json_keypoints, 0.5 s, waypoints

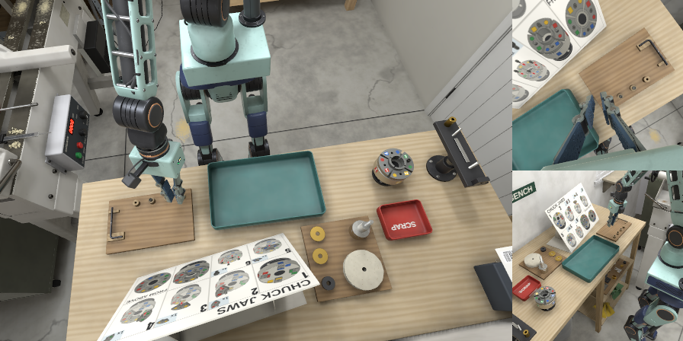R 471 -160 121, 24 -6 -97, -33 -94 -2, 17. Base. Camera 742 29 809, -41 5 -91, 16 99 -2
{"arm": {"points": [442.5, -152.7, 237.3, 477.2, -142.3, 121.4, 465.1, -177.0, 120.5]}, "base": [0.0, 0.0, 0.000]}

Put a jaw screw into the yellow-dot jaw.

{"arm": {"points": [445.8, -259.2, 204.7, 456.3, -245.1, 84.6, 435.7, -275.6, 84.9]}, "base": [0.1, 0.0, 0.000]}
